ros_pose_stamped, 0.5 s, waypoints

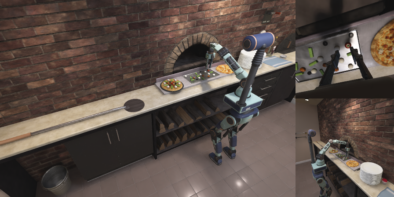R 611 -41 75, -1 -1 -100, 1 -100 1, 42. Base. Camera -863 1353 1030, 75 -28 -60, -38 -92 -5
pose: {position: {x: 0.6113, y: -0.0407, z: 0.0752}, orientation: {x: 1.000, y: 0.006, z: -0.007, w: 0.003}}
gripper: {position: 0.0422}
base: {forward: 0.0000, left: 0.0000, turn_left: 0.000}

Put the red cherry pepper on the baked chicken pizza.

pose: {position: {x: 0.6195, y: -0.0568, z: 0.0641}, orientation: {x: 1.000, y: 0.006, z: -0.003, w: 0.004}}
gripper: {position: 0.0424}
base: {forward: 0.0000, left: 0.0001, turn_left: 0.000}
